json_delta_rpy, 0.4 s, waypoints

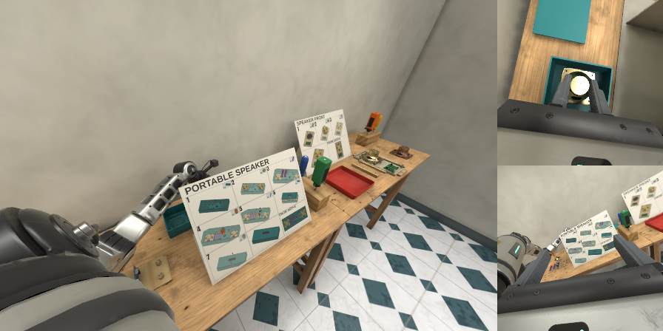R 264 -243 404, 42 91 -7, 87 -42 -25, 110. L 477 437 52, 52 -25 -82, -43 -90 1, 31. Base. Head 34 34. Camera 113 50 558, 68 47 -56, 57 -83 0

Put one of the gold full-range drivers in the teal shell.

{"left": {"position": {"x": -0.3, "y": -1.1, "z": -13.6}, "rotation": {"roll": 0.3, "pitch": -0.4, "yaw": 0.0}, "grip": 0.00}, "base": {"forward": -0.3, "left": -0.1, "turn_left": 0.0}, "head": {"pan": 0.2, "tilt": 0.1}}
